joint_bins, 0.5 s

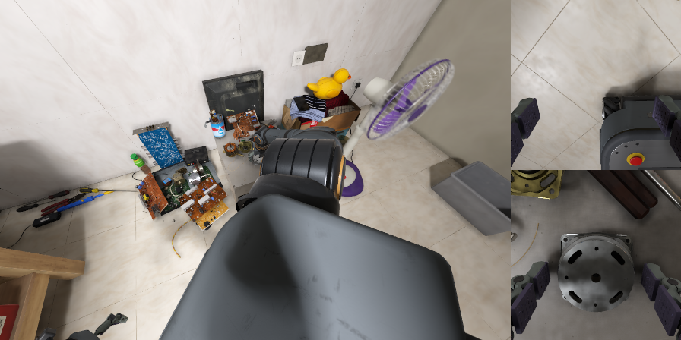R joints -19 57 63 61 -47 32, 300 -651 18, 12 -17 -98, -81 -58 0, 90. L joints 0 0 101 0 -101 0, 423 216 92, 0 0 -100, 0 -100 0, 106. Torso joints 384. Camera 80 -68 787, 22 -53 -82, -92 -39 0

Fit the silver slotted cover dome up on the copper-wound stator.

129 127 127 128 127 127 120 128 128 128 128 128 128 255 128
